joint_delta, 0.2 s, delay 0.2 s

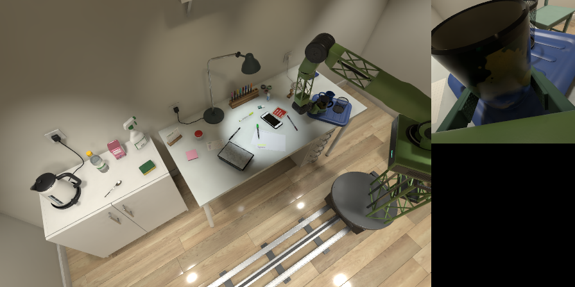R joints 14 72 114 -65 62 6, 567 -322 57, -60 -67 -44, -74 67 -1, 78. Torso joints 815. Base. Camera 683 1092 1415, 30 -48 -83, -90 -43 -7

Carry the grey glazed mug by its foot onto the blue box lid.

R500518489497497506515 B500500500
